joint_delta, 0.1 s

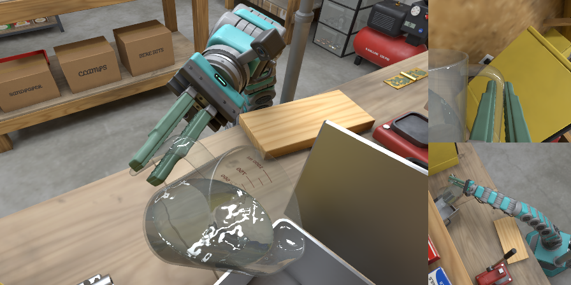R joints -34 9 11 5 130 -14 -20, 805 24 1165, 99 -15 -2, -10 -75 66, 10. Torso joints 206. Camera 955 125 1362, -68 -20 -70, -27 96 -1

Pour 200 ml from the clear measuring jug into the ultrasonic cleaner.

R509500491505480502495490
